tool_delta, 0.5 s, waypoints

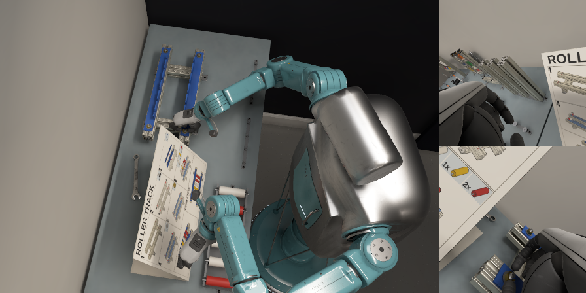R -60 1504 751, 0 100 0, -99 0 10, 8, tips 17 30 106, 18 63 108, 6 44 71. L -21 1316 274, 0 100 0, 60 0 80, 9, tips 18 -30 106, 18 -64 108, 6 -44 74. Base. Camera 2365, 4 91 42, 100 -4 0

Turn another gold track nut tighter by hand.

R500500462500500500499t499501500i501499500m500500503 L500500500500500500501t500500500i500500500m500500499 B500500500
